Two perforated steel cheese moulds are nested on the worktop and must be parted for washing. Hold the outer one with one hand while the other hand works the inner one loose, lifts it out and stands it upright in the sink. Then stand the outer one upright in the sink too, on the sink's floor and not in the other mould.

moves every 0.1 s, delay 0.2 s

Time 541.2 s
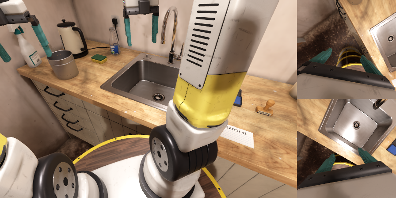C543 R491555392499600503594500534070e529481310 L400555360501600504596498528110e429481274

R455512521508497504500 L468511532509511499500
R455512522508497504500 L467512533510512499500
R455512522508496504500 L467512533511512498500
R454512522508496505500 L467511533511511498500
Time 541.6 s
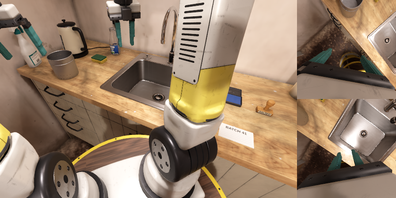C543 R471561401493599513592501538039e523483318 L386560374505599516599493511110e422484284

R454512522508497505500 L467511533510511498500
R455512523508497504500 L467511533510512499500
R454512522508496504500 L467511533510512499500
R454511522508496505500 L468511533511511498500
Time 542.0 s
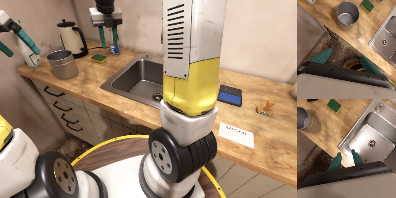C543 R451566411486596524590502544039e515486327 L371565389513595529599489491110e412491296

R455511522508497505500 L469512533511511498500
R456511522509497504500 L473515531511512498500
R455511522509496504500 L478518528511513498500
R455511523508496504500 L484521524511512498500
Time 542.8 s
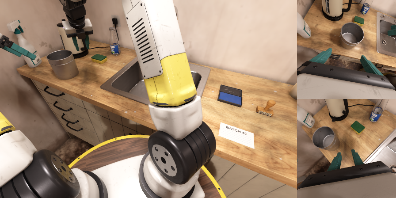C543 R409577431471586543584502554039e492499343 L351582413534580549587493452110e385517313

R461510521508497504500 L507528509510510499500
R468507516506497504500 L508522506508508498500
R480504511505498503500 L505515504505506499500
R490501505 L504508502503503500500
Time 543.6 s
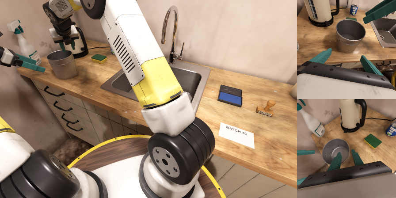C543 R388583441463578551581500558039e478510349 L353597419546571554576500435110e377529315

hold
hold
R504498499 L503498499
hold
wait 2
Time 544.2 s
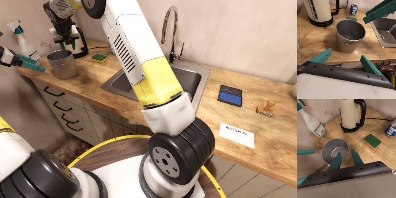C543 R389583441463578551581500558039e478509349 L354597419546571554576500435110e377529315

R500505505 L505504503
R498511511 L510509509
R497517515 L515514515
R495518516 L517515518
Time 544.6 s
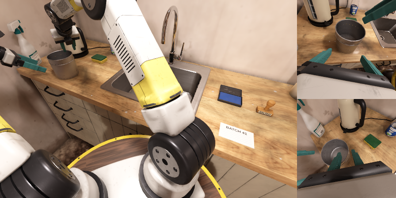C543 R388585444464578551581500558039e477512351 L355599421546571554576500435110e377530316

R493518515 L515511515
R493517512 L511506510
R494514509 L508503507
R496511507501500500461 L507502506
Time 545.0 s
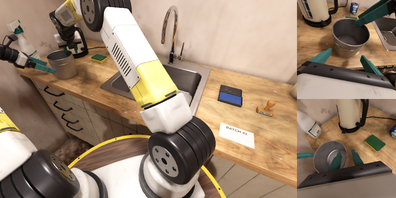C543 R385594451464578551581500558039e473521356 L361605427546571554576500435110e379533320

R499506504 L507500506
R500501500 L507500506
L508500505
L508499505
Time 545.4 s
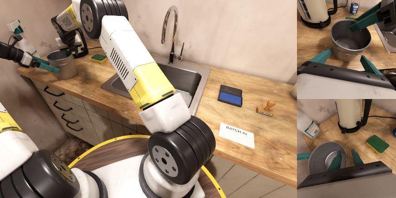C543 R383597453464578551581499558038e471525358 L364606431546571554576500435110e380534323

R502499499 L507498506
L506499505
L506499503
hold
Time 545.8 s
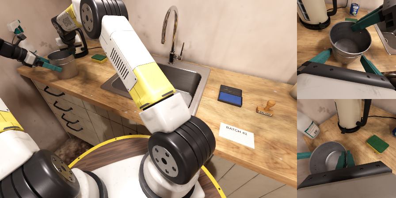C543 R384597453464578552581500558007e471525358 L365606433545571554577500436110e381534324

hold
L504499500501501500497
hold
hold
L504499500500501500496
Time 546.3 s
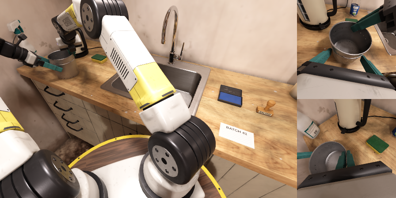C543 R384597453464578552581500558007e471525358 L366606433545571554576501436110e381534324

R500499498500500500500 L504498501500500499508
hold
L505499501500500499508
hold
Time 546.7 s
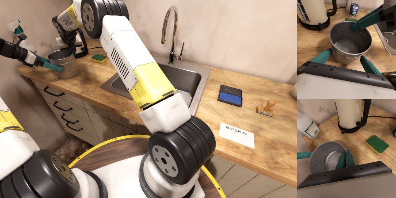C543 R384597453463578551581500558007e471525358 L366606433546571554576500435108e381535324

hold
hold
hold
hold
hold
R499499497
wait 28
R499499497
hold
hold
hold
hold
hold
hold
hold
hold
hold
hold
hold
hold
hold
hold
hold
hold
hold
hold
hold
hold
hold
hold
hold
hold
R499499497
hold
hold
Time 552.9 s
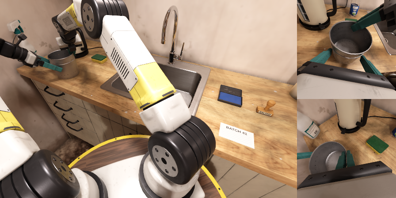C543 R384597453463578551581500558007e471525358 L365606433546571554576500435108e381535324

hold
hold
hold
hold
hold
hold
hold
hold
hold
hold
hold
hold
hold
hold
hold
hold
hold
hold
hold
hold
hold
hold
R499499497
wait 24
R499499497
hold
hold
hold
hold
hold
hold
hold
hold
hold
hold
hold
hold
hold
hold
hold
hold
hold
hold
hold
hold
hold
hold
R499499497
hold
hold
hold
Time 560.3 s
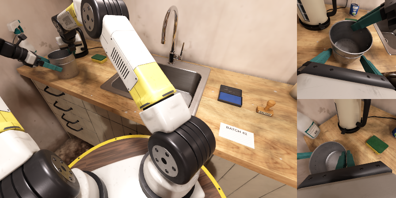C543 R384596453463578551581500558007e471525358 L366606433546571554576500435108e381535324

hold
hold
hold
hold
hold
hold
hold
hold
hold
hold
hold
hold
hold
hold
hold
R499499497
hold
hold
hold
hold
hold
hold
hold
hold
hold
hold
hold
hold
hold
hold
hold
hold
hold
hold
hold
R499499497
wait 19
R499499497
hold
hold
hold
hold
hold
hold
hold
hold
hold
hold
hold
hold
hold
hold
hold
hold
hold
hold
R499499497
hold
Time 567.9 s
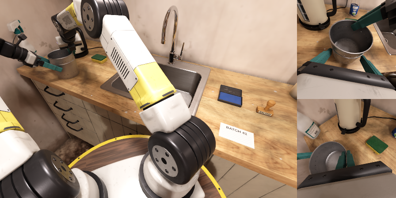C543 R384595453464578551581500558007e471524358 L366606433546571554576500435108e381535324

hold
hold
hold
hold
L504499500
hold
hold
hold
hold
hold
hold
hold
hold
hold
hold
hold
hold
hold
hold
hold
hold
R499499497
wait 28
R499499497
hold
hold
hold
hold
hold
hold
hold
hold
hold
hold
hold
hold
hold
hold
hold
hold
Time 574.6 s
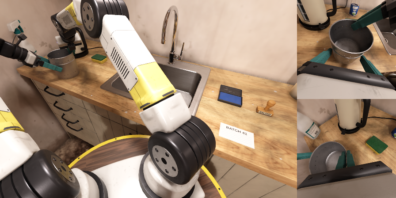C543 R384595453464578551581500558007e471524358 L365606433546571554576500435108e381535324

hold
hold
hold
hold
hold
hold
hold
hold
hold
R499499498
hold
L504499501500500500500
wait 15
R499499497
hold
hold
hold
hold
hold
hold
hold
hold
hold
hold
hold
hold
hold
hold
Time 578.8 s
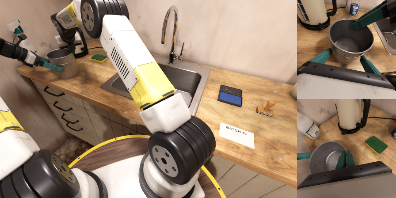C543 R384595453464578551581500558007e471524358 L365606433546571554576500435108e381535324

hold
hold
hold
hold
hold
hold
hold
R499499497
hold
hold
hold
hold
hold
hold
hold
hold
hold
hold
hold
hold
hold
hold
hold
hold
hold
hold
hold
hold
hold
hold
R499499497
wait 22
R499499497
hold
hold
hold
hold
hold
hold
hold
hold
hold
hold
hold
hold
hold
hold
hold
hold
hold
hold
hold
hold
hold
R499499497
hold
hold
hold
hold
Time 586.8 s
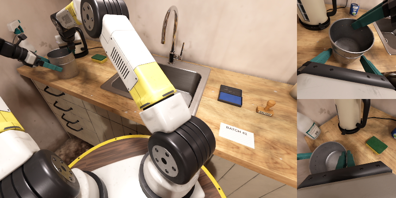C543 R384594453464578551581500558007e471524358 L365606433546571554576500435108e381535324

hold
hold
hold
hold
hold
hold
hold
hold
hold
hold
hold
hold
hold
hold
hold
hold
hold
R499499497
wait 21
R499499497
hold
hold
hold
hold
hold
hold
hold
hold
hold
hold
hold
hold
hold
hold
hold
hold
hold
hold
hold
R500499497
hold
hold
hold
hold
hold
hold
hold
hold
hold
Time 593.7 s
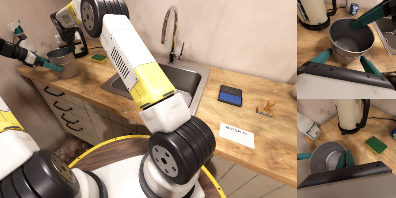C543 R384594453464578551581500558007e472524358 L365606433546571554576500435108e381535324

hold
hold
hold
hold
hold
hold
hold
R499499497
hold
hold
hold
hold
hold
hold
hold
hold
hold
hold
hold
hold
hold
hold
hold
R499499497
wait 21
R499499497
hold
hold
L505499500
hold
hold
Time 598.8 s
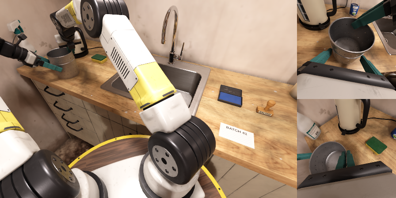C543 R384593453464578551581499558007e471524358 L365606433546571554576500435108e381535324

hold
hold
hold
hold
hold
hold
hold
hold
hold
hold
hold
hold
hold
hold
R500499497
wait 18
R499499498
hold
hold
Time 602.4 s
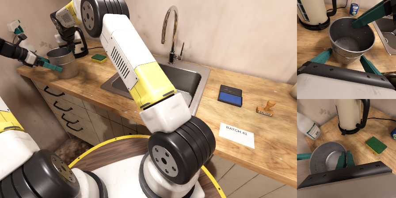C543 R384593453464578551581500558007e472524358 L366606433546571554576500435108e381535324

hold
hold
hold
hold
hold
hold
hold
hold
hold
hold
hold
hold
hold
hold
hold
hold
hold
hold
R499499497
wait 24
R499499497
hold
hold
hold
hold
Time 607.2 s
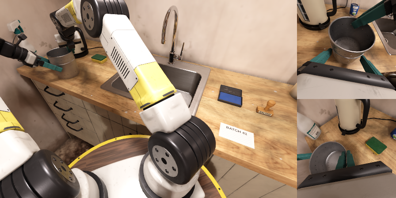C543 R384593453464578551581500559007e472524358 L366606433546571554576500435108e381534324

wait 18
R499499498
hold
hold
hold
hold
hold
hold
hold
hold
hold
hold
hold
R500499497
hold
hold
hold
hold
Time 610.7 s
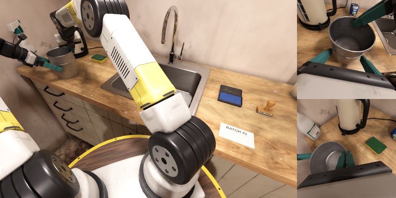C543 R384593453464578551581500558007e472524358 L366606433546571554576500435108e381534324

hold
hold
hold
hold
hold
hold
hold
hold
hold
hold
hold
hold
hold
R499499498
hold
hold
hold
hold
hold
hold
hold
hold
hold
hold
hold
hold
hold
hold
hold
R499499497
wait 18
R499499498
hold
hold
hold
hold
hold
hold
hold
hold
hold
hold
hold
hold
hold
hold
hold
hold
hold
R499499497
hold
hold
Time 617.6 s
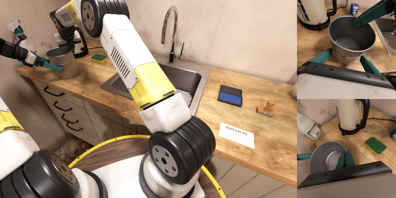C543 R384592453464578551581500558007e472524358 L366606433546571554576500435108e381534324

hold
hold
hold
hold
hold
hold
hold
hold
hold
hold
hold
hold
hold
R499499498
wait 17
R499499497
hold
hold
hold
hold
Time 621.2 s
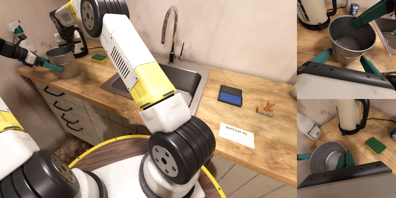C543 R384592453464578551581500559007e472524358 L366606433546571554576500435108e381535324

hold
hold
hold
hold
hold
hold
hold
hold
R499499498
hold
hold
hold
hold
hold
hold
hold
hold
hold
hold
hold
hold
hold
hold
hold
hold
hold
R499499497
hold
hold
hold
hold
hold
hold
hold
hold
R499499498
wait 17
R499499497
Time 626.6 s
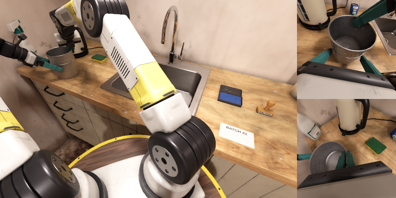C543 R384592453464578551581500558007e472524358 L366606433546571554576500435108e381534324

hold
hold
hold
hold
hold
hold
R499499498
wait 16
R499498497
hold
hold
hold
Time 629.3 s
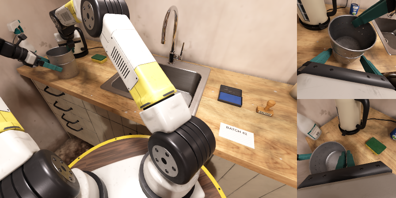C543 R384592453464578551581499558007e472524357 L366606433546571554576500435108e381534324

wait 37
R499499498
hold
hold
hold
hold
hold
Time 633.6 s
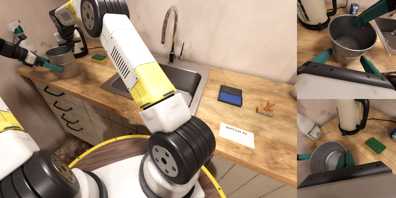C543 R384591453464578551581500559007e472524358 L366606433546571554576500435108e381534324

hold
hold
hold
hold
hold
hold
hold
hold
R499498497
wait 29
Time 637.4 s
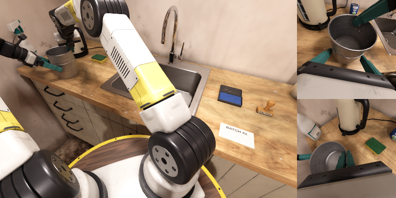C543 R384591453464578551581499559007e472523357 L366606433546571554576500435108e381535324

hold
hold
hold
hold
hold
hold
R499498498
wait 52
R499498497
hold
hold
hold
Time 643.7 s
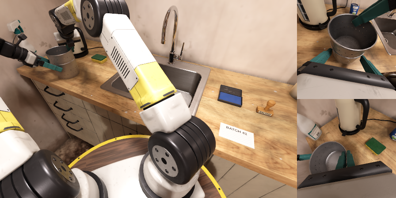C543 R384591453464578551581499558007e472523357 L366606433546571554576500435108e381534324

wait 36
R499499498
hold
hold
hold
hold
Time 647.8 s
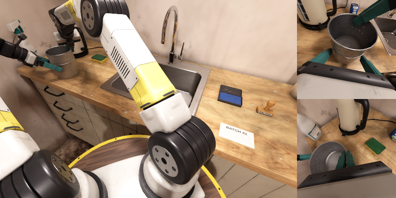C543 R384590453464578551581500559007e472523358 L366606433546571554576500435108e381535324

hold
hold
hold
hold
hold
hold
hold
hold
hold
R499498497
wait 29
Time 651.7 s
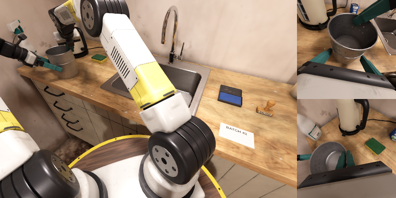C543 R384590453464578551581499559007e472523357 L366606433546571554576500435108e381534324

hold
hold
hold
hold
hold
hold
hold
hold
hold
hold
hold
R499498498
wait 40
R500498497
hold
hold
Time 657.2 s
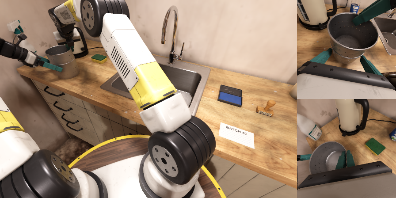C543 R384590453464578551581499558007e472523357 L366606433546571554576500435108e381534324

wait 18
R499498498
hold
hold
hold
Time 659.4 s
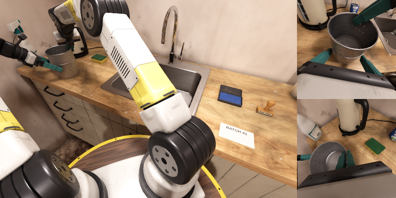C543 R384590453464578551581499558007e472523357 L366606433546571554576500435108e381535324

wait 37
R499498497
hold
hold
hold
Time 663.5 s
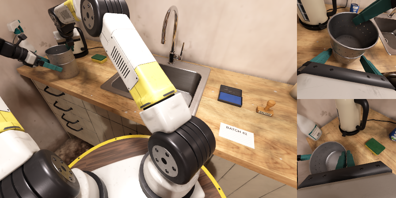C543 R384589453464578551581499558007e472523357 L366606433546571554576500435108e381534324

hold
hold
hold
hold
hold
hold
hold
hold
hold
hold
hold
hold
hold
hold
hold
hold
hold
hold
hold
hold
hold
hold
hold
hold
hold
hold
hold
R499498498
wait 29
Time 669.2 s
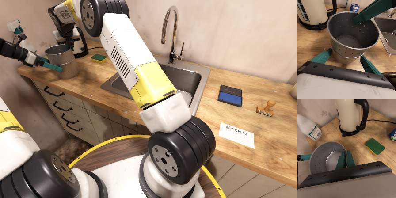C543 R384589453464578551581499559007e472523357 L366606433546571554576500435108e381535324

hold
hold
hold
hold
hold
hold
hold
hold
hold
hold
hold
R499498497
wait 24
R499498498
hold
hold
hold
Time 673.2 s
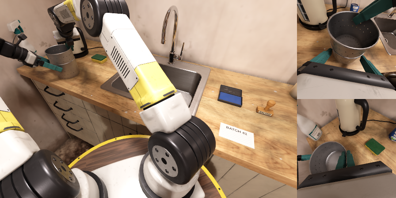C543 R384589453464578551581499559007e472523357 L366606433546571554576500435108e381535324

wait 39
R499498497
hold
hold
hold
hold
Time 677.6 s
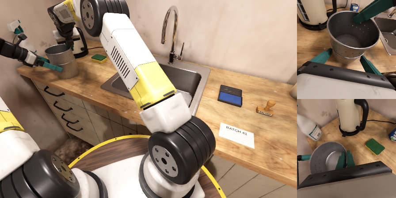C543 R384588453464578551581499558007e472523357 L366606433546571554576500435108e381535324

hold
hold
hold
hold
hold
hold
hold
hold
hold
hold
hold
hold
hold
hold
hold
hold
R499498498
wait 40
R499498497
hold
hold
hold
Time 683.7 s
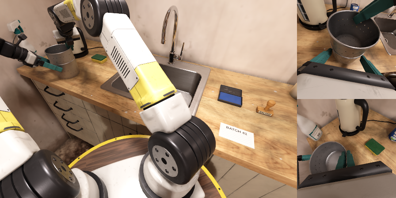C543 R384588453464578551581499558007e472523357 L366606433546571554576500435108e381535324

hold
hold
hold
hold
hold
hold
hold
hold
hold
hold
hold
hold
R499498498
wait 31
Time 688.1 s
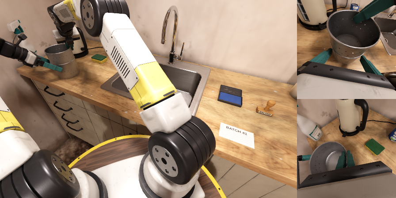C543 R384588453464578551581499559007e472523357 L366606433546571554576500435108e381535324

hold
hold
hold
hold
hold
hold
hold
hold
hold
R499498498
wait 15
R500498497
hold
hold
R499498498
hold
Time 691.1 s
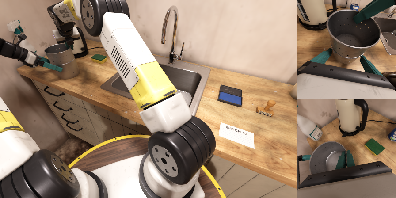C543 R384588453464578551581499558007e472523357 L366606433546571554576500435108e381534324

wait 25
R499498498
hold
hold
hold
hold
hold
hold
hold
hold
hold
hold
hold
hold
hold
hold
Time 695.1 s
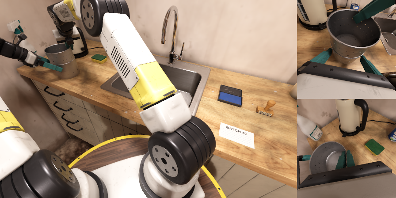C543 R384588453464578551581499559007e472523357 L366606433546571554576500435108e381535324

hold
hold
hold
hold
R499498497
hold
hold
hold
hold
hold
hold
hold
hold
R499498498
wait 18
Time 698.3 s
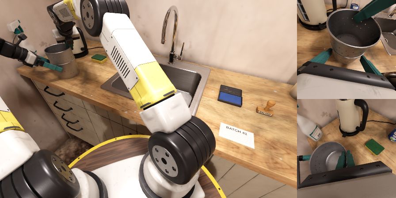C543 R384587453464578551581499559007e472523357 L366606433546571554576500435108e381535324

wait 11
R500498497
hold
R499498498
R499498498
hold
hold
